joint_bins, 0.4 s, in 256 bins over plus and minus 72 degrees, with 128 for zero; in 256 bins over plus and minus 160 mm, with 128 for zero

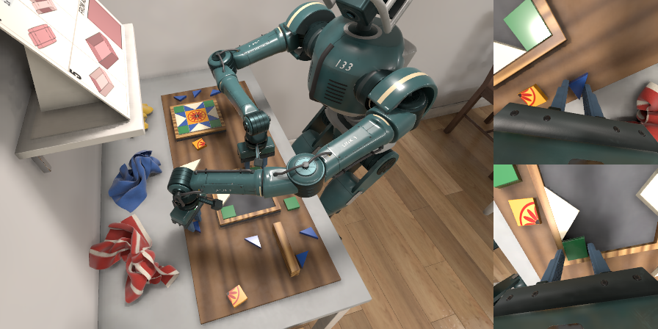R joints 75 11 -91 101 -105 89 9, 363 32 49, 0 0 -100, 99 -15 0, 45. L joints 78 11 -85 42 80 -83 -20, 616 131 33, -1 0 -100, 77 63 -1, 27. Torso joints 330. Base. Camera 652 602 842, -26 -58 -77, -91 42 -1

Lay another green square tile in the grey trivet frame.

130 148 131 151 131 131 135 122 132 138 125 152 132 125 109 40 127 128 128 128
